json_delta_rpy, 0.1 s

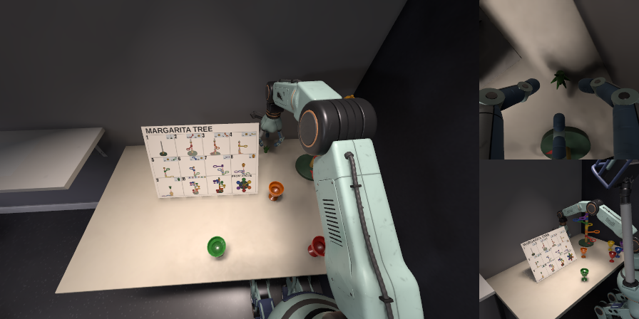R 617 32 85, -1 0 -100, 44 -90 0, 60, tips 0 -38 147, 33 19 146, -33 19 146. Base. Camera 56 205 665, 62 -4 -79, -6 -100 0

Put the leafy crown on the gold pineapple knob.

{"arm": {"position": {"x": 1.2, "y": 0.8, "z": -4.5}, "rotation": {"roll": 0.0, "pitch": 0.2, "yaw": 0.3}}}
